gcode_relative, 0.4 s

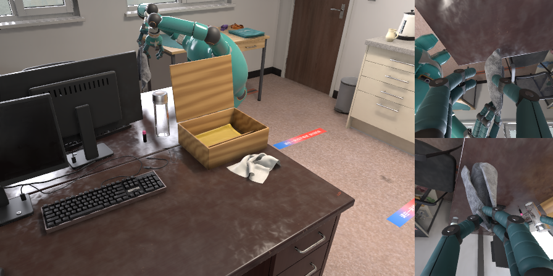R 525 16 315, 46 25 -85, -47 88 1, 0, tips 0 -6 146, 12 5 147, -12 3 148. L 524 164 304, -12 -44 -89, 96 -29 2, 28, tips 0 23 146, 12 -22 147, -12 -22 146. Base. Camera 1264 1796 810, -48 -71 -51, -83 56 1

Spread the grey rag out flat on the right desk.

T1 G91 G1 X-0.8 Y-5.3 Z7.5 A-0.6 B0.6 C-12.2 S0.3
T2 G91 G1 X-3.0 Y-0.7 Z-11.7 A-1.6 B0.5 C3.9 S27.6
